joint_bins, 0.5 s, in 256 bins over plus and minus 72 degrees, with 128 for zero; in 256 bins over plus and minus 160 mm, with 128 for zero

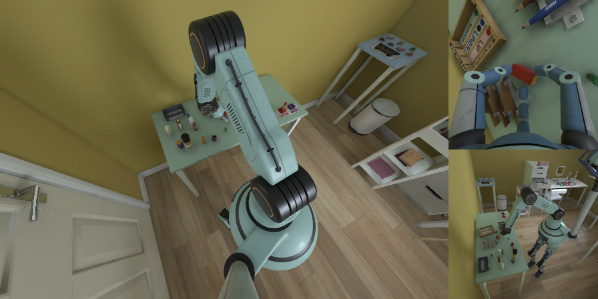R joints 15 46 106 -75 29 -49, 462 -263 41, 7 -54 -84, -21 82 -54, 45, tips 0 -31 146, 26 15 146, -26 15 146. Torso joints 291. Base. Camera 18 165 744, 34 -33 -88, -70 -72 0

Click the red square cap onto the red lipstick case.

125 134 141 61 142 185 82 128 128 128 128 128 128 128 128 128 128 128 128 128
